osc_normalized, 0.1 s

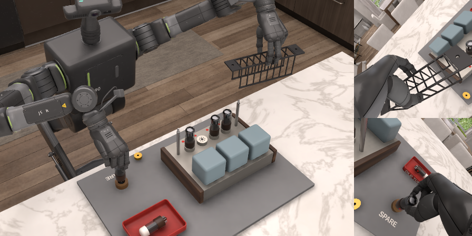R 475 -192 104, 0 0 -100, 100 5 0, 11, tips 15 29 124, 16 65 125, 7 44 66, -10 40 59, -21 40 53. L 531 344 276, 0 0 -100, -95 30 0, 48, tips 15 -15 124, 24 -78 126, 7 -78 125, -10 -43 56, -22 -42 51. Base. Camera 1252 -612 1076, -57 47 -67, 64 77 -1

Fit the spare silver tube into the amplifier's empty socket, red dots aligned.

[-0.014, 0.068, 0.071, 0.000, 0.000, 0.000, 1.00, 0.000, 0.000, 0.000, 0.000, 0.000, 0.000, 0.000, 0.000, 0.000, 0.000, 0.000, 0.000, 0.000, 0.000, 0.000, -0.002, -0.002, 0.002, 0.000, 0.000, 0.000, 0.31, 0.000, 0.000, 0.000, 0.000, 0.000, 0.000, 0.000, 0.000, 0.000, 0.000, 0.000, 0.000, 0.000, 0.000, 0.000, 0.000, 0.000, 0.000]
